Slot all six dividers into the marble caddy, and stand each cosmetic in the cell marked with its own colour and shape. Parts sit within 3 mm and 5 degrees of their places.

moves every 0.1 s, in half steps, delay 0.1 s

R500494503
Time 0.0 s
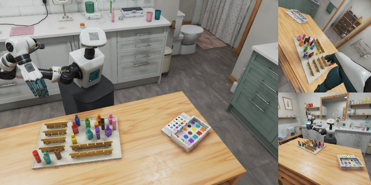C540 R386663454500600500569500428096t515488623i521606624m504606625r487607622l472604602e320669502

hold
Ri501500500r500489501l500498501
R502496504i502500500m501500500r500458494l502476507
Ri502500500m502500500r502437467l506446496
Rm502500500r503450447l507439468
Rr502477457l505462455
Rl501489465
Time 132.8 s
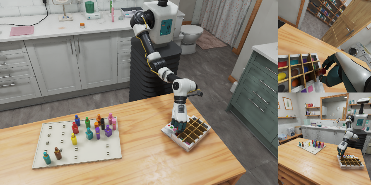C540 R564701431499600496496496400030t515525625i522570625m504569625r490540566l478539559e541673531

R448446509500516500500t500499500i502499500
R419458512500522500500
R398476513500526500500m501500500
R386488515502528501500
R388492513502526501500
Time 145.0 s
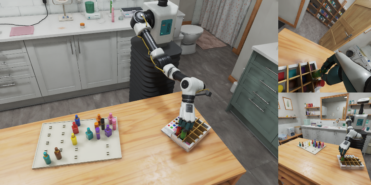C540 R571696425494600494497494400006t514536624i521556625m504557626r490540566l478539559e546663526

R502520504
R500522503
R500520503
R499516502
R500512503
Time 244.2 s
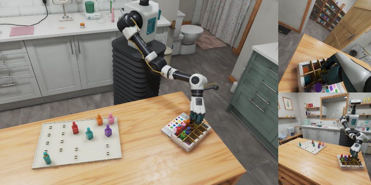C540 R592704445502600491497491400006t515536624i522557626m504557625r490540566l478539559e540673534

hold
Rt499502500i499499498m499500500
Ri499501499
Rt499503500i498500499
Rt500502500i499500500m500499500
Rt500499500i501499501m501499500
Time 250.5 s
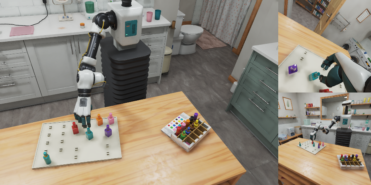C540 R446694427500600497500497400023t515528624i524565626m506566625r490540566l478539559e428682522

R499542504
R500542503
R500536503500498500500
R500522503
R500512503
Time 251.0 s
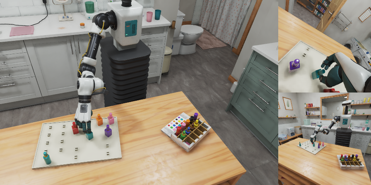C540 R446704427500600497502497400023t515528624i524565626m506566626r490540566l478539559e428684526

R500504503
hold
hold
hold
Rt501508500i497493500m498492500
hold
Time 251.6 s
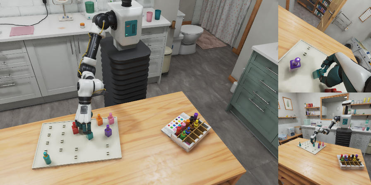C540 R446705427500600497502497400020t515529624i523564626m505565626r490540566l478539559e427685526

Rt501506500
hold
Rt500503500i499497499
Rt500504499i499496498m500498499
Rt500505499i499495498
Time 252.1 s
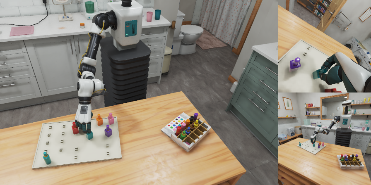C540 R446705427500600497502497400010t515534625i521559626m504559626r490540566l478539559e427685526

Rt500506498i500495498m500497498
Rt500507498i501494498
Rt500508497
hold
hold
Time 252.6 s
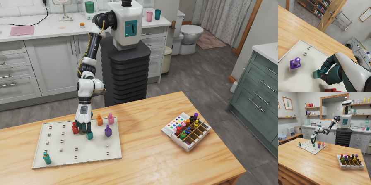C540 R446705427500600497502497400008t515535624i522558625m504558625r490540566l478539559e427685526

R502482501500502500500
R503466502500504500500
R506440502497508500500
R512422501497512500500
R530410497500518500500
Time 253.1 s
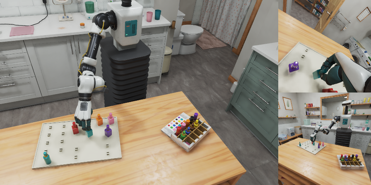C540 R446698427500600496498496400008t515535624i522557625m504559625r490540566l478539559e428684525

R550412493502520501500
R575428486500522500500
R590448483500522500500
R602470481500522500500
R604484481500520500500
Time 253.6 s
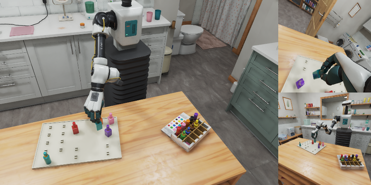C540 R463681423500600496480496402008t515535624i522557625m504559625r490540566l478539559e451678515

R604494481500518500500
R603494482499518502500
R592496484499516502500
R578496486500512500500
R556496492500508500500
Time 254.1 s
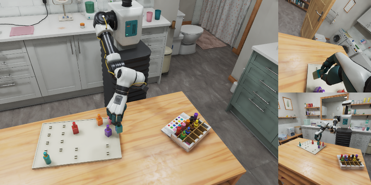C540 R488680418498600497465497407008t515535624i522557625m504559625r490540566l478539559e477668512

R535496496498506499500
R516496499
hold
R502496504
hold
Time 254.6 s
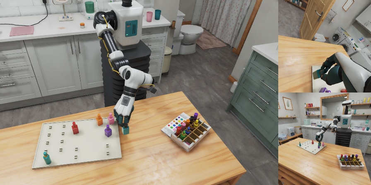C540 R494680416499600497461496408008t515535624i522557625m504559625r490540566l478539559e483663512

hold
B501502504
B505508516
B511516532
B515524548
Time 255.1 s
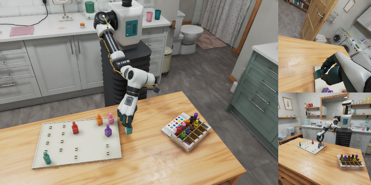C540 R506680417500600496466497406008t515535624i522557625m504559625r490540566l478539559e491663511

B518530559
B521533566
B521534568
B520532564
B517528555
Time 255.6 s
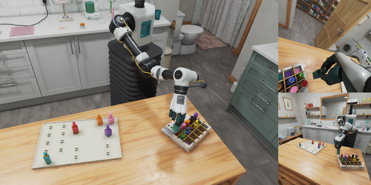C540 R564680424500600497487497401008t515535624i522557625m504559625r490540566l478539559e523663513

B513521543
B508513528
B503505511
hold
hold
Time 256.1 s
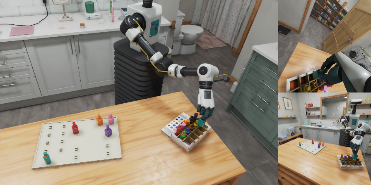C540 R592680433500600496498496400008t515535624i522557625m504559625r490540566l478539559e546663517

hold
hold
hold
hold
hold
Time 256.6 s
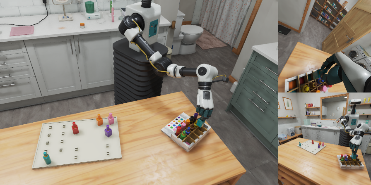C540 R592680432500600496498496400008t515535624i522557625m504559625r490540566l478539559e546663517

hold
hold
hold
hold
hold
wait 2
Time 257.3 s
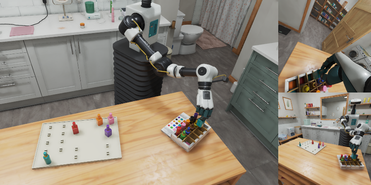C540 R592680432500600496498496400008t515535624i522557625m504559625r490540566l478539559e546663517

hold
R500506500
R501522498
R501542498
R500554500
R500552500
R499544502
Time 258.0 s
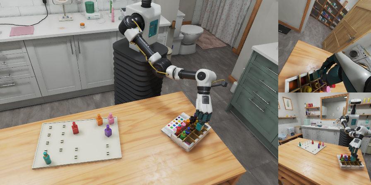C540 R592690431500600497498497400008t515535624i522557625m504559625r490540566l478539559e544666518

R500528503500498500500
R499518504
hold
hold
hold
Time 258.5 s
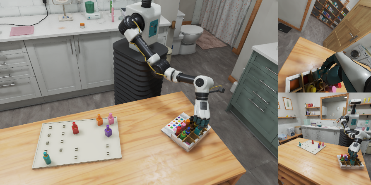C540 R592696431500600497498497400008t515535624i522557625m504559625r490540566l478539559e543668519

R500496503
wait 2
R499498504
R498504506
R496512505
R498516503
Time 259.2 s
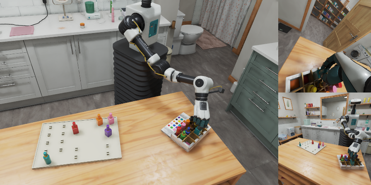C540 R592698432500600497498497400008t515535624i522557625m504559625r490540566l478539559e543669519

R499522502
R500522503
R500520503
R500514503
R500510503
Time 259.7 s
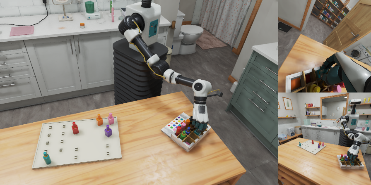C540 R592704432500600497498497400008t515535624i522557625m504559625r490540566l478539559e542670520

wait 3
R500498503t499500500i499500500m500500501
Rt500501500i500499500m500499500
Rt500498500i500502500m500502500
R499496504t500496500i500504500m500504500
R499484504t500494500i500507500m500507500
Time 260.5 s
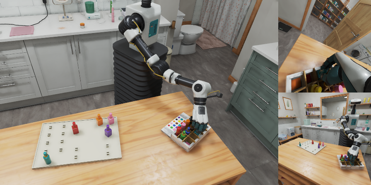C540 R592705431500600497498497400010t515534624i522558625m504559625r490540566l478539559e542670520

R496468502500498500500i501506500m501505500
R478446499500492500500m502503500
R455436494500488500500i501502500m502501500
R424448488500486500500i501501500
R405468484500486500500
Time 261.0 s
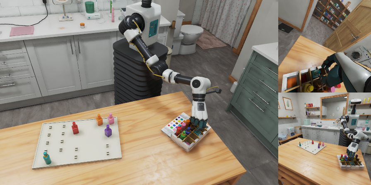C540 R587696431500600497503497400022t514528624i523565625m505566625r490540566l478539559e539671518

R402486484499486502500
R415490487499488502500
R440494490500492500500
R464494495500494500500
R484496501
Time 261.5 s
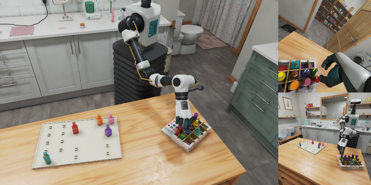C540 R565692426501600497514496401023t514528624i524566625m506566625r490540566l478539559e521680512

R493496502
hold
hold
hold
B499499497
B495495490
